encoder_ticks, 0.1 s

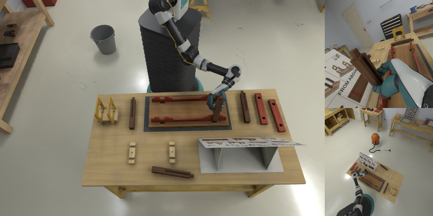R joints 36 6 60 -61 -100 160, 525 -468 140, 43 -75 -50, -87 -49 -1, 22, tips 14 27 124, 24 64 126, 7 64 125, -10 41 58, -20 38 54. Torso joints 343. Base. Camera 634 -1102 1156, -31 42 -85, 86 51 -6
2463,2120,2736,1352,914,3873,22,14,27,124,24,64,126,7,64,125,-10,41,58,-20,38,54,343,0,0,2048

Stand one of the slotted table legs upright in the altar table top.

2459,2120,2731,1353,919,3882,7,19,55,114,22,49,120,6,50,120,-10,41,57,-20,38,54,343,0,0,2048
